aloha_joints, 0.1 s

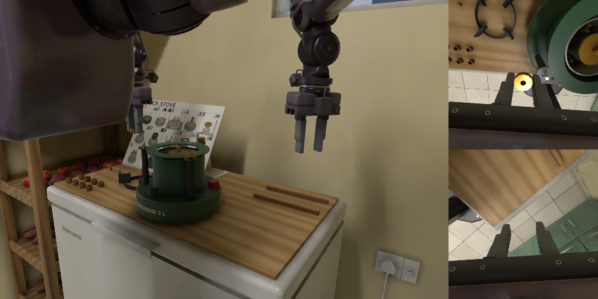R joints 124 59 -129 106 -76 14 86, 459 -320 244, -1 0 -100, 74 -67 -1, 39. L joints 114 43 -117 112 -74 12 149, 448 185 236, 0 0 -100, -13 -99 0, 26. Torso joints 855. Base. Camera -220 -451 407, 86 44 -25, 46 -89 2
[1.996, 0.747, -2.050, 1.955, -1.285, 0.210, 2.601, 0.24, 2.157, 1.023, -2.253, 1.856, -1.327, 0.238, 1.498, 0.35, 0.855, 0.000, 0.000, 0.000]

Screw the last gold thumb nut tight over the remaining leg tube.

[1.999, 0.670, -2.020, 1.978, -1.274, 0.230, 2.779, 0.13, 2.156, 1.022, -2.253, 1.856, -1.326, 0.238, 1.499, 0.35, 0.855, 0.000, 0.000, 0.000]
